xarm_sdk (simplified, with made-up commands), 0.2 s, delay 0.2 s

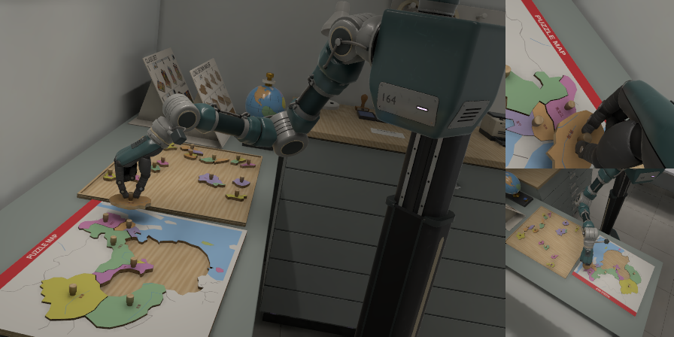R 441 -428 80, -2 0 -100, 92 -39 -1, 1, tips 15 35 125, 16 58 126, 6 45 65, -10 41 58, -22 41 52. Base. Camera 959 545 564, -63 -70 -33, -76 63 14
arm.set_servo_cartesian([440.9, -428.0, 79.9, -179.2, 0.3, 67.2])
arm.set_gripper_position(10)
arm.move_thumb(15.0, 35.2, 124.8)
arm.move_index(15.8, 58.0, 125.5)
arm.move_middle(6.0, 44.6, 65.0)
arm.move_ring(-10.4, 41.4, 57.8)
arm.move_little(-21.6, 41.0, 52.1)
base.move(0.0, 0.0, 0.0)

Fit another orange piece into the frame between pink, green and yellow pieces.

arm.set_servo_cartesian([499.1, -321.6, 80.0, -179.3, -0.4, 98.3])
arm.set_gripper_position(0)
arm.move_thumb(16.0, 43.7, 121.8)
arm.move_index(17.0, 49.8, 122.8)
arm.move_middle(5.9, 44.5, 64.8)
arm.move_ring(-10.6, 41.6, 57.7)
arm.move_little(-21.2, 40.8, 52.5)
base.move(0.1, 0.2, 0.0)
